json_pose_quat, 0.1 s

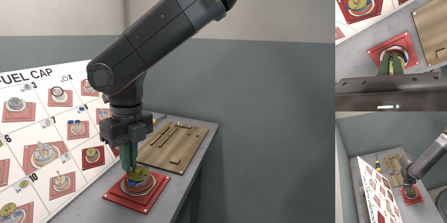R 599 151 50, 0 0 -100, -19 -98 0, 7. Base. Camera 295 455 344, 51 -78 -35, -83 -56 2
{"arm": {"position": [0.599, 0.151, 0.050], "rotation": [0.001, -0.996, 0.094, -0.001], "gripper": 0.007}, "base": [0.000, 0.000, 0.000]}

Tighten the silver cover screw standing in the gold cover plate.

{"arm": {"position": [0.598, 0.148, 0.050], "rotation": [0.000, -0.949, 0.316, -0.001], "gripper": 0.022}}
